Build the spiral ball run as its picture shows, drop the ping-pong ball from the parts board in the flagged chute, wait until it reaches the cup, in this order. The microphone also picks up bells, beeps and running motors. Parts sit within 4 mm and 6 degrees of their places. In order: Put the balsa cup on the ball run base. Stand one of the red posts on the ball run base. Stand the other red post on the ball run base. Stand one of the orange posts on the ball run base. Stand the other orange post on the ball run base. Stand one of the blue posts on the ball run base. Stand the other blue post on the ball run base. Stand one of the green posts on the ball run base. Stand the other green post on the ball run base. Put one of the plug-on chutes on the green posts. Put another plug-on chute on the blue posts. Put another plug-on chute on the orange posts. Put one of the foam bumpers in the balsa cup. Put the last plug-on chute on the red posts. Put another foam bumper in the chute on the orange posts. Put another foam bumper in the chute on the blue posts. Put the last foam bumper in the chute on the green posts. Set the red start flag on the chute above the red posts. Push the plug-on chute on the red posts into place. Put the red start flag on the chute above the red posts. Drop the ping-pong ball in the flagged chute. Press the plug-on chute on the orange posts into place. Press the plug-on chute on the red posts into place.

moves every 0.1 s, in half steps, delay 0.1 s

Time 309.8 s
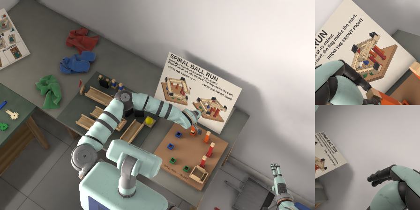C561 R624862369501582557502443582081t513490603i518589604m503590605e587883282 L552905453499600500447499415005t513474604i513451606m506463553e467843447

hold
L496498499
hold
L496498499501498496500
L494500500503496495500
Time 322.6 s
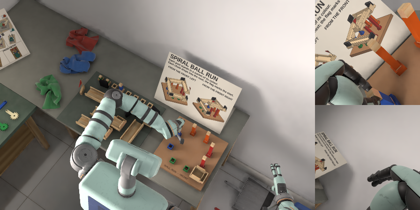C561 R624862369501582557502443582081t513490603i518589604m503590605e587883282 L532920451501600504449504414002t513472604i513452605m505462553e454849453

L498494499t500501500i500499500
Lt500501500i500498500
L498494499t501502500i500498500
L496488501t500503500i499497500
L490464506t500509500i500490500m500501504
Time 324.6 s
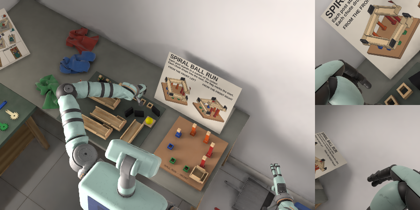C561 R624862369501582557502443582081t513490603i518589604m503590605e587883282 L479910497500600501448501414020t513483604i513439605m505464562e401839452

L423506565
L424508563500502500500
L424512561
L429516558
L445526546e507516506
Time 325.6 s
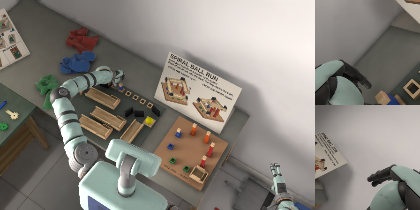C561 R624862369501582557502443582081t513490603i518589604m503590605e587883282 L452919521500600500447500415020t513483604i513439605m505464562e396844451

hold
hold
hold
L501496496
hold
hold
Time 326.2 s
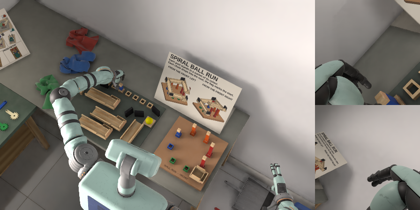C561 R624862369501582557502443582081t513490603i518589604m503590605e587883282 L452919521500600500448500415020t513483604i513439605m505464562e396843451

hold
L501506498498498499500t500495500i500504500
L501516498
L500520500500498500500i500504500
L498518499t500496500i500505500
L499514498t500497500
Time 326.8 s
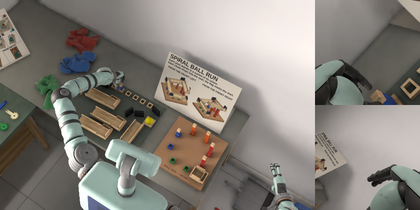C561 R624862369501582557502443582081t513490603i518589604m503590605e587883282 L453923521500600499449499414013t513479604i513442605m505464562e398846451

L499508498t500497500i500505500
L499502498t500497500i500505500
Lt499496500i500505500
Li500505500
Lt499500500i500502500
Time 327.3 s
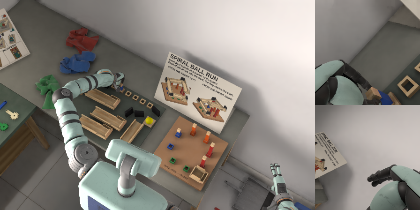C561 R624862369501582557502443582081t513490603i518589604m503590605e587883282 L453925521500600499449499414006t513475605i513449606m505464562e398847452

Lt501495499i501506498m500500499
L499492498t502489497i502511496m500500497
L501464496t502486495i502513495
L507436489i502511496m500500497
L523428469t501486495i502513495m500500497
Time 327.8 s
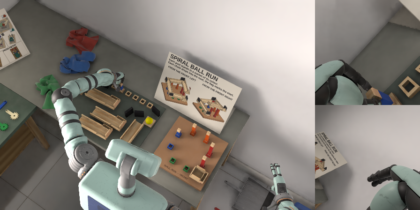C561 R624862370501582557502443582081t513490603i518589604m503590605e587883282 L453920521500600500449499414004t513474604i513451605m505464560e396843450

L541434447t501486496
L553450431m500500497
L561466423
L564480420e510484503
L564488420m500500498e517486506
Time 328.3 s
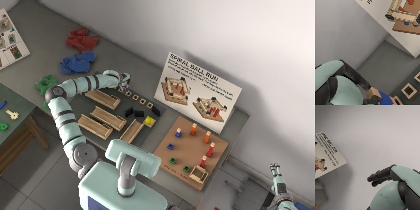C561 R624862369501582557502443582081t513490603i518589604m503590605e587883282 L466906504500600500449500414004t513474604i513450605m505463556e394836448

L564492420
L563496417498502499500
L565496418m500499498
L564496420
L562498419
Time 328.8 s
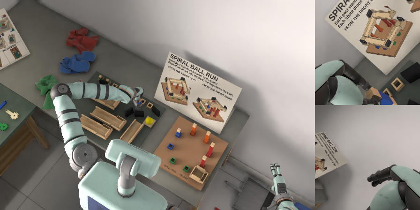C561 R624862369501582557502443582081t513490603i518589604m503590605e587883282 L484905482500600500448500414005t513474604i513450605m505463554e403835452

L562498419500502500500e561500520
L562496419e570494518
L562496419
L562498419
L562500419
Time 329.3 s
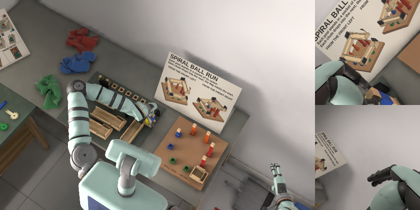C561 R624862369501582557502443582081t513490603i518589604m503590605e587883282 L502905459500600500448500415005t513474604i513450605m505462553e423835456

L562502421
L562506421
L557512426
L550518436
L530530458
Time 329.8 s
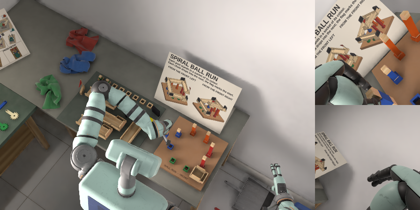C561 R624863369501582557502443582081t513490603i518589604m503590605e587883282 L520909436500600500448500415005t513474604i513450605m505462553e449838454

L512536478
L502524492
hold
hold
L499496498500502500500
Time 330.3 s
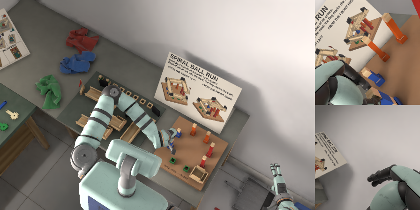C561 R624862369501582557502443582081t513490603i518589604m503590605e587883282 L522914433500600500448500415005t513474604i513450605m505462553e453842454

Le502496501
hold
hold
hold
L496498499
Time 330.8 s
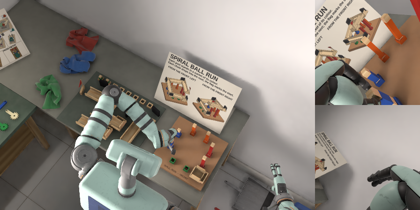C561 R624862369501582557502443582081t513490603i518589604m503590605e587883282 L522914433500600500447499415005t513474604i513450605m505462553e453841454

L496498501
L494498500
hold
hold
hold
L498498499502496499500t502486496
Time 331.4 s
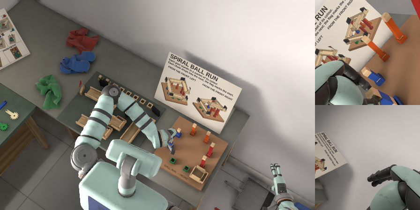C561 R624862369501582557502443582081t513490603i518589604m503590605e587883282 L522914433500600500447499415005t513474604i513450605m505462553e452841454

L498502499503494497500
L496506499503496497500
L496510499
L498514499
L498514499
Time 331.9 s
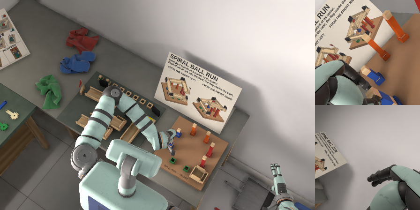C561 R624862369501582557502443582081t513490603i518589604m503590605e587883282 L522917433501600502449502414005t513474604i513450605m505462553e454844453

L498514499
L499512498501500502500
L497506497
hold
hold
